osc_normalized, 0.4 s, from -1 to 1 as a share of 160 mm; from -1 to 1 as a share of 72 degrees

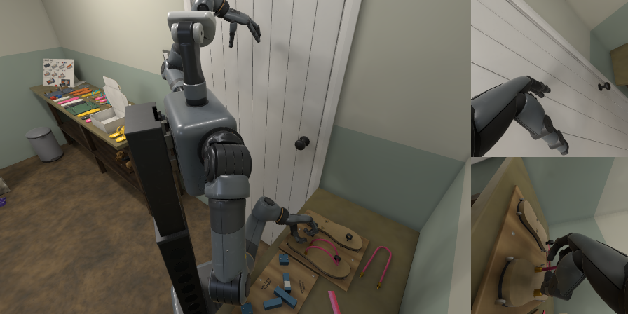R 373 -230 51, 22 -65 -73, 97 4 26, 11, tips 17 27 107, 26 65 109, 6 44 75, -13 41 66. L 353 372 660, 27 19 -95, -91 37 -19, 96, tips 17 13 122, 29 -106 123, 6 -107 125, -18 -107 121. Base. Camera -68 -663 848, 27 77 -58, 94 -35 -3

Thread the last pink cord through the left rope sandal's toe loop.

[0.151, -0.156, 0.202, 0.270, 0.061, -0.216, 0.79, -0.003, 0.013, -0.003, 0.000, 0.000, 0.000, 0.000, 0.000, 0.000, 0.000, 0.000, 0.000, 0.000, 0.000, 0.000, 0.000, 0.000, 0.000, -1.00, 0.000, 0.000, 0.000, 0.000, 0.000, 0.000, 0.000, 0.000, 0.000, 0.000, 0.000, 0.000, 0.000, 0.000, 0.000]
